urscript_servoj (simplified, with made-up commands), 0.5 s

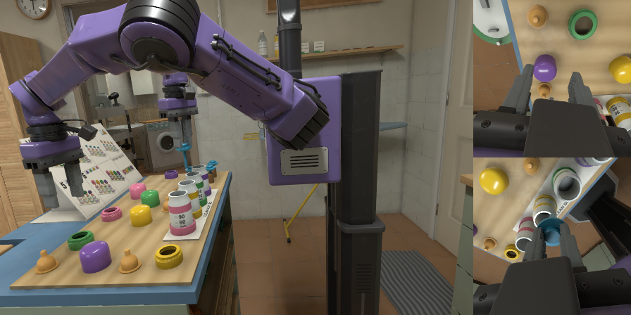R joints 134 10 74 101 104 94 -87, 360 53 222, 0 -1 -100, -66 -75 1, 22. L joints 134 38 40 85 -27 -91 41, 561 280 162, 0 0 -100, -24 -97 0, 50. Torso joints 729. Base. Camera 137 784 344, 10 -97 -23, -99 -8 -8
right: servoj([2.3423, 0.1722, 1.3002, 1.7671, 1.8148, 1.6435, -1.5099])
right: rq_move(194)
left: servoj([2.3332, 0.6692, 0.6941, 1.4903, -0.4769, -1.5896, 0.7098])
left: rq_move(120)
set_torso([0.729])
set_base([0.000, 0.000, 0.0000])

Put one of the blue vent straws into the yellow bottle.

right: servoj([2.2945, 0.0737, 1.3115, 1.7147, 1.8058, 1.5914, -1.4482])
right: rq_move(255)
left: servoj([2.3179, 0.6883, 0.7205, 1.4973, -0.5030, -1.5989, 0.7258])
